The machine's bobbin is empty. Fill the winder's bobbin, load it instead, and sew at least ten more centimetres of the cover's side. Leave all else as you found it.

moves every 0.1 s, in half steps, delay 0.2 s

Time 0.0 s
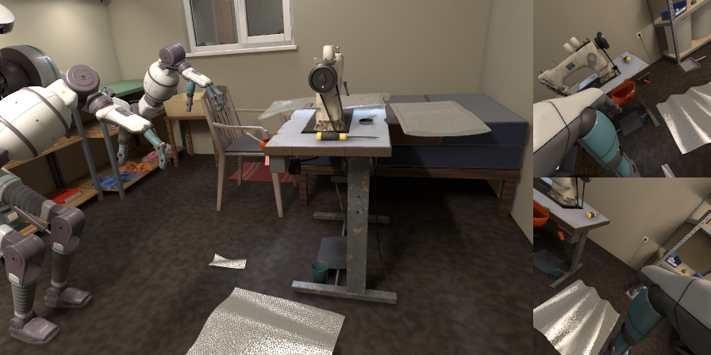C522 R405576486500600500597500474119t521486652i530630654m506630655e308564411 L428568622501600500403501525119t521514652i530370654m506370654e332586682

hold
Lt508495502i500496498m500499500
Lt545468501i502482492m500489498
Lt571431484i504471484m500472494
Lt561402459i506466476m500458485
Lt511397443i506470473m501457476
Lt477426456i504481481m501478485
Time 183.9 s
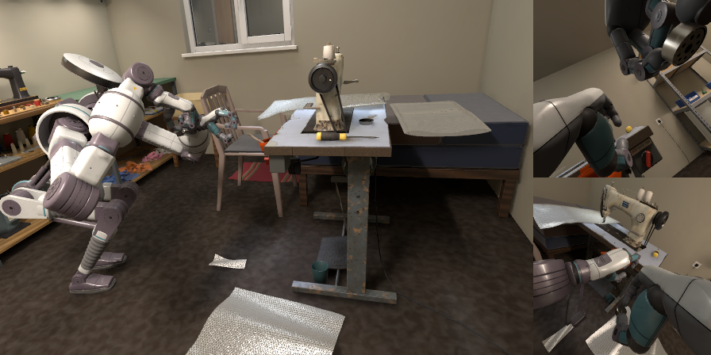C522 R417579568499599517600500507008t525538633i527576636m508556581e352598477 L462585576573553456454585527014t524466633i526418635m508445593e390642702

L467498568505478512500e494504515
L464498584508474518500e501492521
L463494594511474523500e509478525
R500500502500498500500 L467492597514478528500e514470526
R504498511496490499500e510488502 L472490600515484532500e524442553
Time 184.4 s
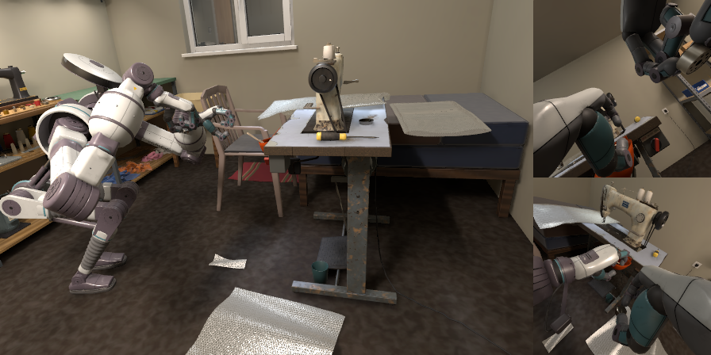C522 R417579568499599517600500507008t525538633i527576636m508556581e352598477 L455586594572563472441578522014t524466633i526418635m508445593e389643707

R507498522490482500500e521480507 L476490601514490534500e527420574
R510498529486476499500e535484517 L481488606514498534500e516428580
R508500529486476497500 L483490607514506536500e501452574
R506500518492484498500 L487496606512514534500e486472575
L489500606510520529500e474482582
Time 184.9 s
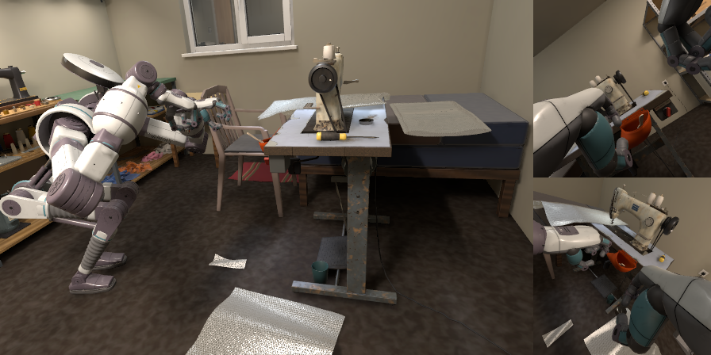C522 R419579573498600509598500522008t525538633i527576636m508556581e358595479 L448585620554583484421556527014t524466633i526418635m508445593e392629724

R500498502500500500500 L489504608507524524500e462494592
L490508609506526520500
L492512609503528515500
L495516608502526511500
L495520608500524508500
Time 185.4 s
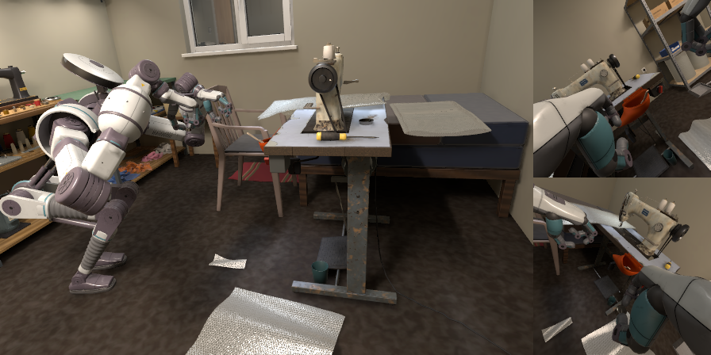C522 R419579574498600508597500524008t525538633i527576636m508556581e359595480 L444586647533592482420538546014t524466633i526418635m508445593e382628746

L497522606501520504500
L497524606501516502500
L498526602502512500500
L498522586500508500500
L499516566500506500500
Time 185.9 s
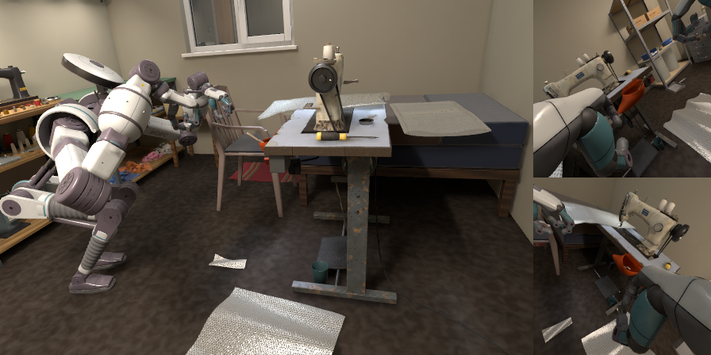C522 R419579574498600508597500524008t525538633i527576636m508556581e359596480 L443592671527594478427535559014t524466633i526418635m508445593e363632765

L500510535
L501504513
hold
hold
R500500500 L500500500
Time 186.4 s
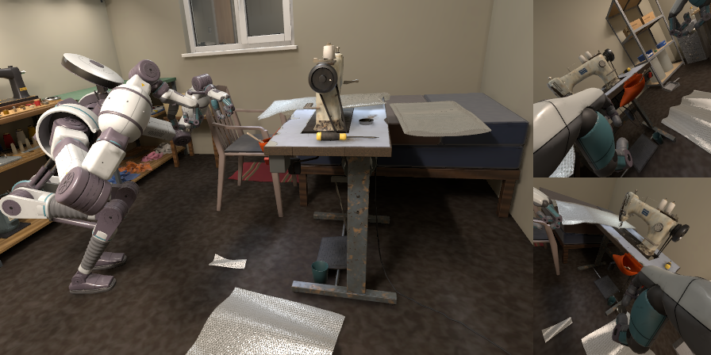C522 R419579574498600508597500524008t525538633i527576636m508556581e359595480 L443594682527594477430535562014t524466633i526418635m508445593e357633770

hold
hold
hold
L500500502
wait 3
R500498500
R500492500e503496503 L500492500e502488500
R500480500e507490506 L500480500e501476502
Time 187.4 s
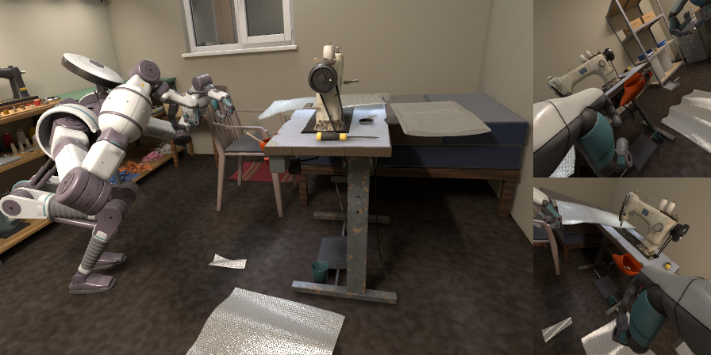C522 R419579574498600508597500524008t525538633i527576636m508556581e359595480 L443594682527594477429535562014t524466633i526418635m508445593e357633771

R498466500e510482509 L498466500e501464502
R498454500e512474511 L498454500e504456501
R498446500e513468513 L498444500e504448499
R498446500e508462510 L498444500e500446498
R498448500e502458509 L498448500e496448499
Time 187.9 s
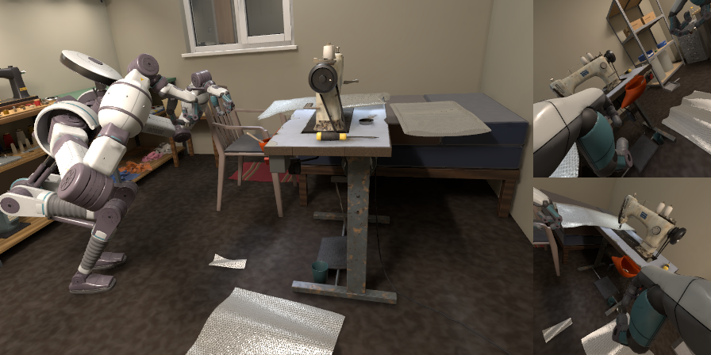C522 R419571574498600508597500524008t525538633i527576636m508556581e362590483 L443587682526594477429535562014t524466633i526418635m508445593e357624771

R498452500499500498500e499458506 L500450500e494450499
R500452500e497458505 L500452500e494450499
R500456500e495458505 L500456500e492452498
R500454500e495458505 L500456500e490452498
R498456501e491458504 L500456500e488452497
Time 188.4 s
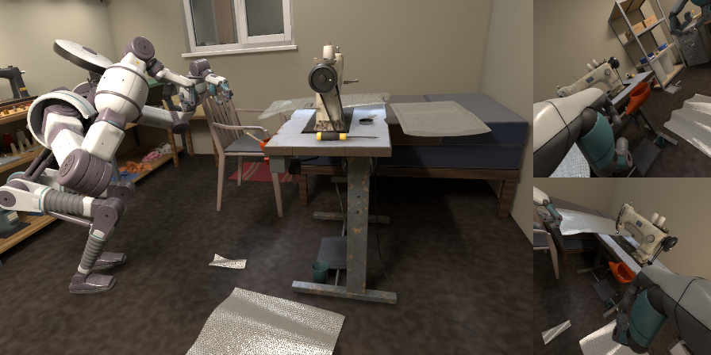C522 R419557574499600507597499524008t525538633i527576636m508556581e362580484 L442572682527594477429535562014t524466633i526418635m508445593e356611771

R498456500e489454504 L500454500e488450497
R500456500e489454502 L500454502e488450497
R502454500e493456504 L500454500e488450497
R502454500e491456504 L500456500e486450497
R500456500e489454504 L500456500e486448497
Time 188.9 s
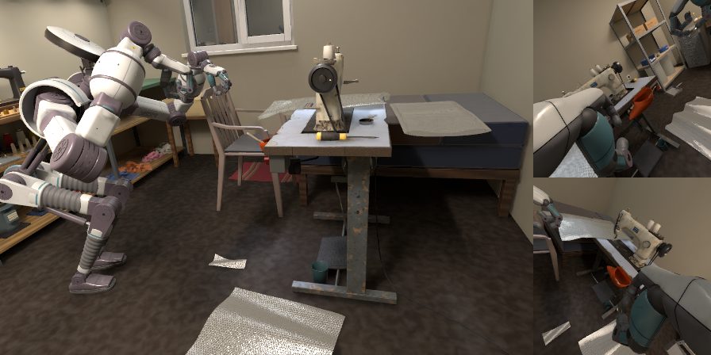C522 R419545574499600507597499524008t525538633i527576636m508556581e360568485 L442561682526594477429535562014t524466633i526418635m508445593e354598770

R500456500e489454504 L500456500e486448497
R500456500e491456504 L500456500e488448497
R502458500e491458504 L502460500e488452497
R502462500e493460504 L502462500e488454497
R502466500e491462504 L502466500e486458497
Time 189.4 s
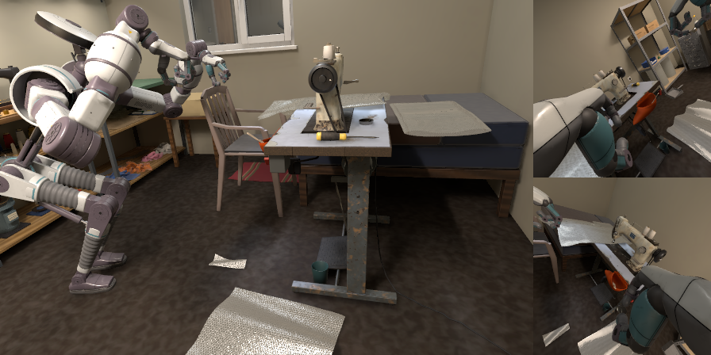C522 R419535574499600507597499524008t525538633i527576636m508556581e358557486 L442551682526594477429535562014t524466633i526418635m508445593e351585769

R502476500e487468501 L502476500e484462496
R502486500500500500500e491482502 L502488500e488478497
R502498500 L502498500
hold
hold
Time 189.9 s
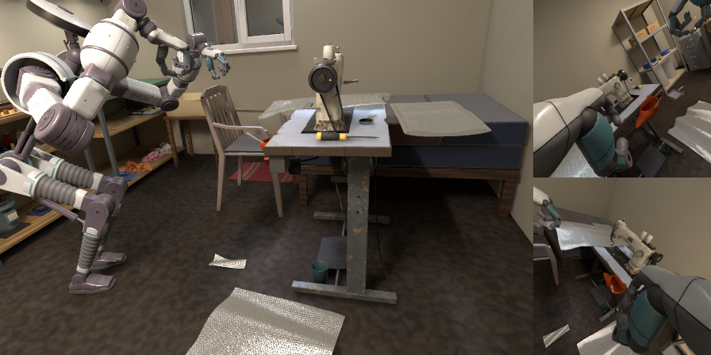C522 R419529574499600507597500524008t525538633i527576636m508556581e355551487 L443544682527594477429535562014t524466633i526418635m508445593e348578768

hold
Rt499504498i500497499m500499501
hold
L500500500e509518481
R500498500500500502500 Le516538459
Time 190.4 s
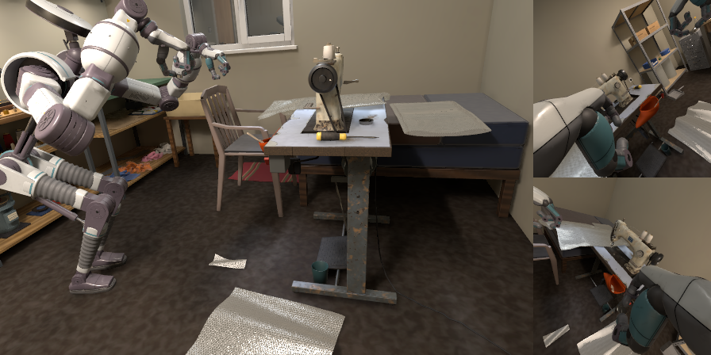C522 R419529574499600507597499524007t524538633i526576636m508555582e356551487 L443545682527594477429535562014t524466633i526418635m508445593e348578768

Le522550442
Le525546438
Le526546436
L499500498e526542432
Le525538430
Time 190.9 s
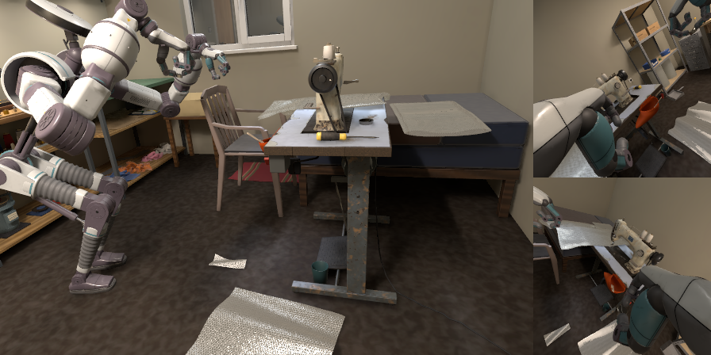C522 R419529574498600507597500524007t524538633i526576636m509555582e356551487 L443545682527594477429535561014t524466633i526418635m508445593e352589755

L500498498502500500500e525534428
Le526530426
L500500498e526528424
Le522522435
hold
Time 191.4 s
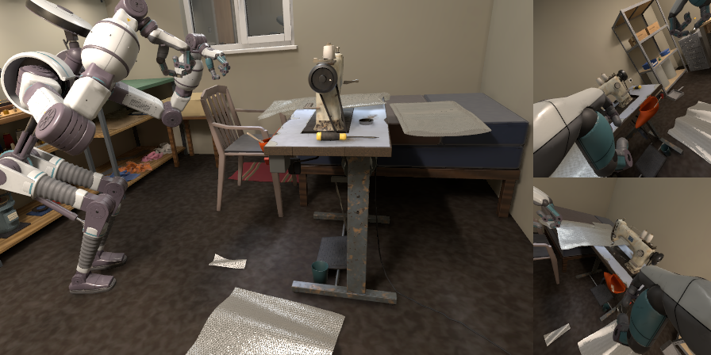C522 R419529574498600507597500524007t524538633i526576636m508555582e356551487 L443545682527594477429535561014t524466633i526418635m508445593e358598737

hold
R500500500
hold
hold
hold
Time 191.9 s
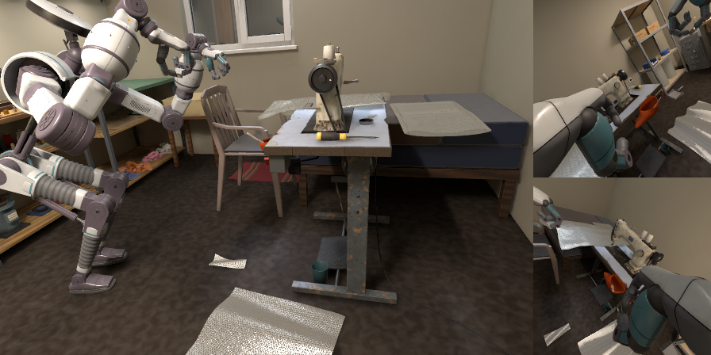C522 R419529574498600507597500524007t524538633i526576636m508555582e356551487 L443545682527594477429535561014t524466633i526418635m508445593e360600733

B503500500
B510500500
B522500500
B535500501
B546500501
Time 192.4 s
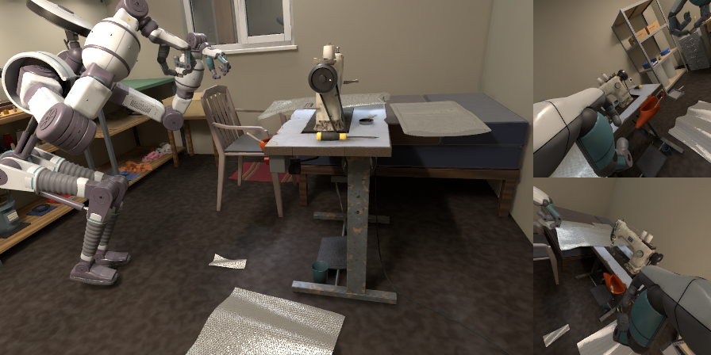C522 R422529574498600507597500524007t524538633i526576636m508555582e360551488 L446544682527594477429535561014t524466633i526418635m508445593e363600733

L506506501 B555499501
B562499500
B567499500
B570499501
B571499501
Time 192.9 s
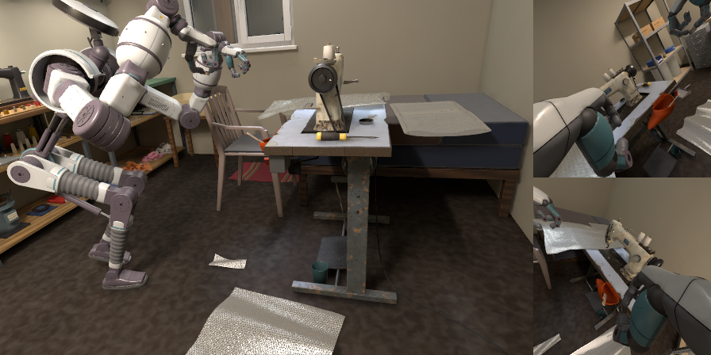C522 R451529577498600507597500525007t524538633i526576636m508555582e388551490 L474544685527594478429535561014t524466633i526418635m508445593e391600735

B570500501
B567500500
B561499501
B553499501
Rt501503499 B543499501
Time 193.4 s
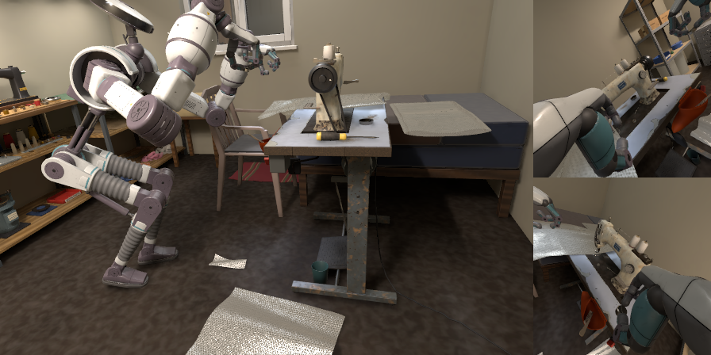C522 R486529580498600507597501525007t524538633i526576636m508555582e423551493 L509545688526594477429535561014t524466633i526418635m508445593e425600739

B532500500
B521500500
hold
R494496499500500498500
hold
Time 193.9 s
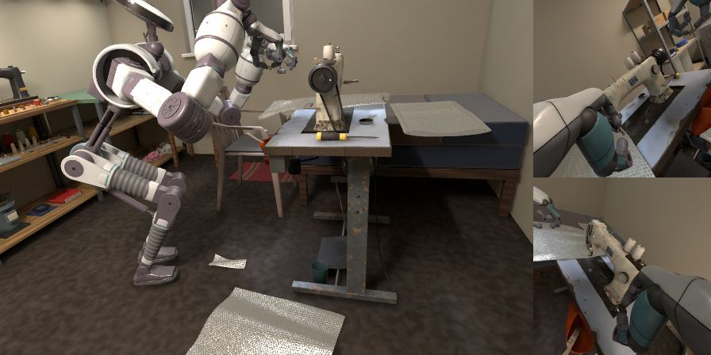C522 R501530582497600507597501525007t525538633i526576636m508555582e438551495 L524545690526594477429535561014t524466633i526418635m508445593e440600740

hold
hold
hold
hold
hold
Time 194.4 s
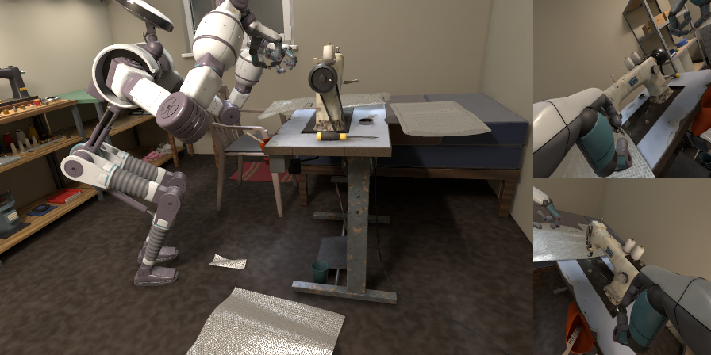C522 R500529581498600507597500525007t525538633i526576636m508555582e437551494 L524545690527594478429535561014t524466633i526418635m508445593e440600740

R506514516500494498500e497496497
R516532537500488498500e499494498
R527552558500482498500i501496498e510510511
R535562570500476498500t500504499i501495498m500501499
R537570577503474497500i501495497m500501498
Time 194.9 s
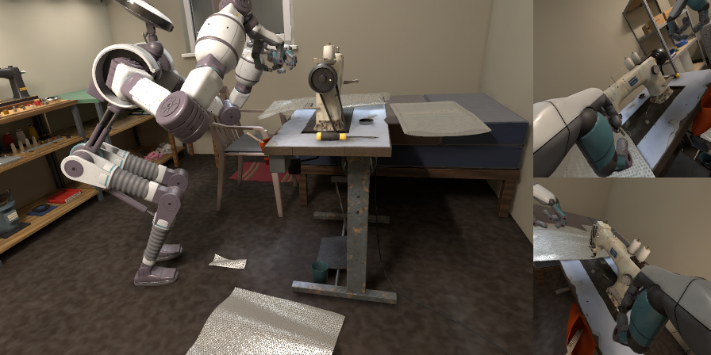C522 R503534588499600507595499532007t525538633i526576636m508555582e438551495 L523545690527594478429535561014t524466633i526418635m508445593e440600740

R539572577503474497500t501505498i501494497
R537572577503476497500t501506498m500500498
R537570577503478497500t501507497i501493497
R537570579503480497500e530558555
R537570579503482497500e531558561
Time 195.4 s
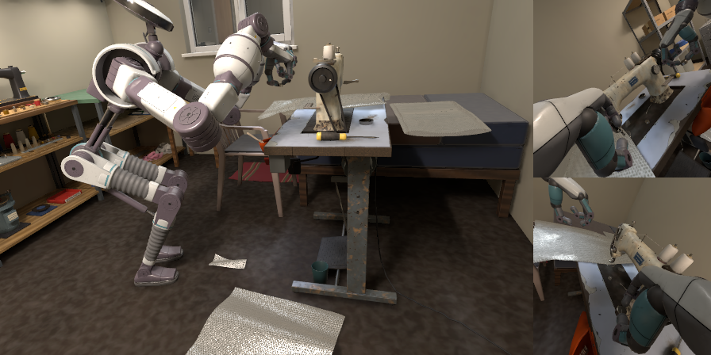C522 R513552607499600507586497552008t525538634i526575636m509555579e446563506 L523545690527594478429535561014t524466633i526418635m508445593e440600740

R537572579501482496500
R537568577501482496500
R538570575501478496500
R540570575503476497500
R540570575503472497500
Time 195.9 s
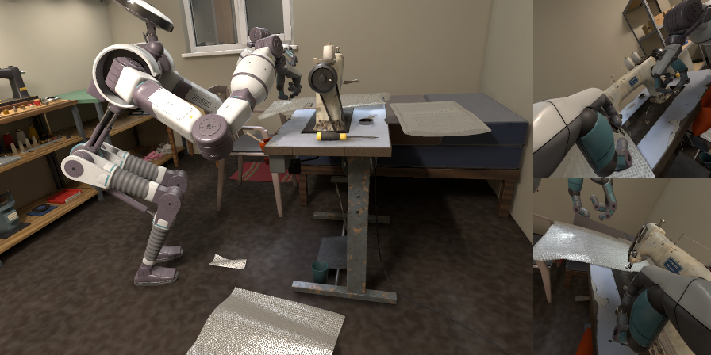C522 R522570627499600508575495566007t525538633i526575636m509555579e453575520 L523545690527594478429535561014t524466633i526418635m508445593e440600740

R540568573502472499500
R535558560502474499500
R528544546502478499500
R517522525502486499500
R506508510
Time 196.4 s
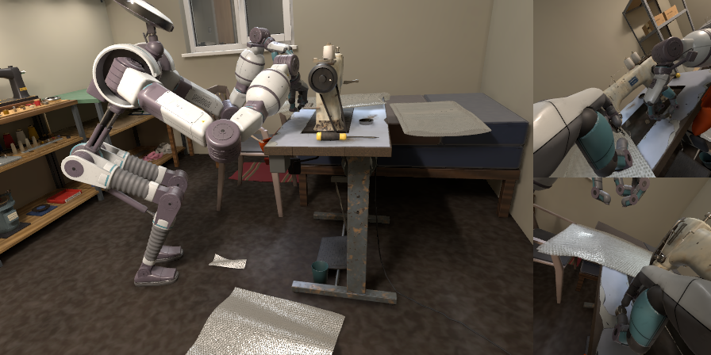C522 R531585643498600509558494581007t525538633i526575636m509555579e458582534 L524545690527594478429535561014t524466633i526418635m508445593e440600740

Rt500506497i501494497
Rt500504498i501496498
Ri501497498m500500501
R500502500t500503499m500500502
R500506500
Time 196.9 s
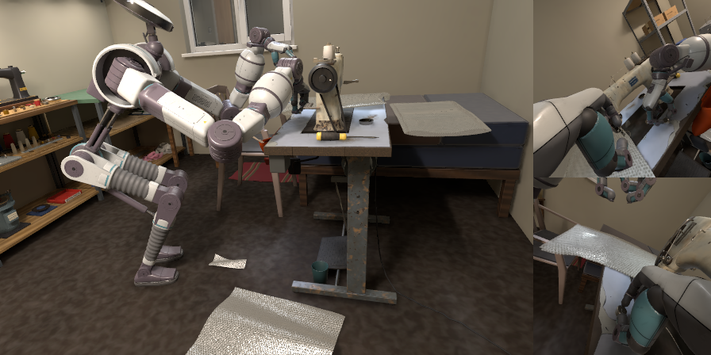C522 R532586644498600510556493582008t525538633i527576636m509555579e458583535 L523545690527594478429535561014t524466633i526418635m508445593e440600740

R500510500
R500512498
R500512498
R500512500
R500512500
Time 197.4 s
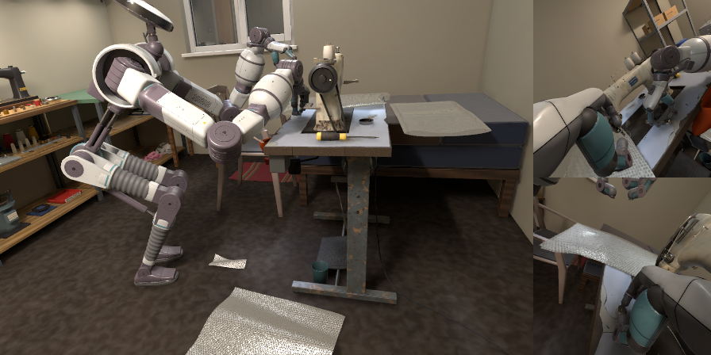C522 R532589644498600510556493582008t525538633i527576636m508555581e458584535 L523545690527594478429535561014t524466633i526418635m508445593e440600740

R500512500
R500512500
R500500500t500504498m500500501
Rt500505498m501500500
Ri500496499m500500499
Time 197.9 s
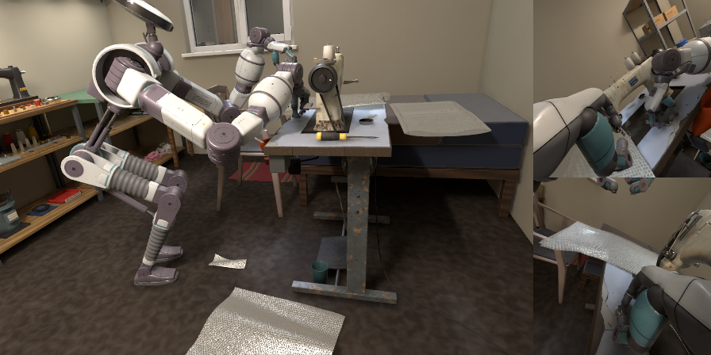C522 R532591644498599510556493582008t525537633i527575635m508555581e457585535 L523545690527594478429535561014t524466633i526418635m508445593e440600740

hold
hold
R500500500
Rt500503499i500497499
Rt500501500i500499500
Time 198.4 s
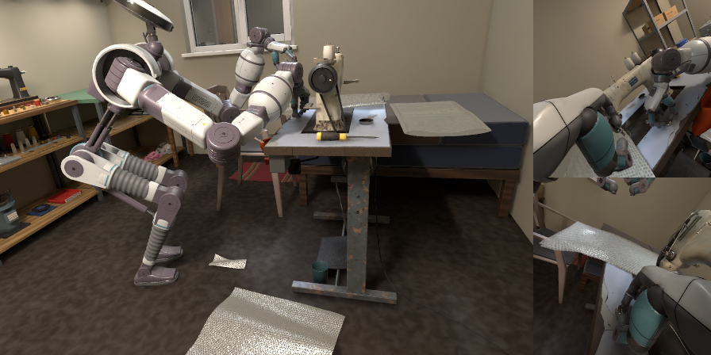C522 R532590644498600510556493582008t525538633i526576635m509555580e457585535 L523545690527594478429535561014t524466633i526418635m508445593e440600740

Rt500499500i500501500
hold
Rt500498500i500502500
hold
Rt500496500i499504500
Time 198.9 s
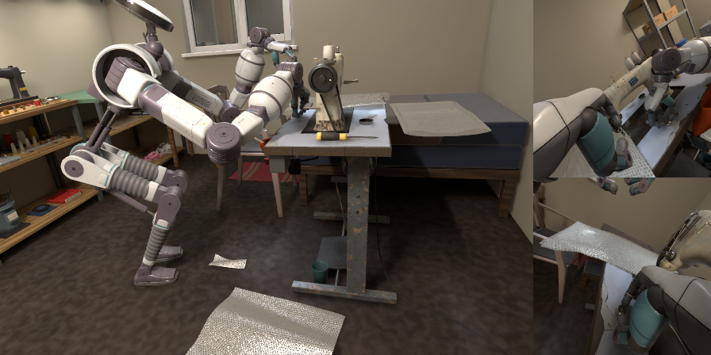C522 R532590644498600510556493582009t524537633i526577635m509555580e457585535 L523545690527594478429535561014t524466633i526418635m508445593e440600740

Ri499505500m500500502
Rt500499500m500499507
Rm500500507
Rm500500507
Rm500500506
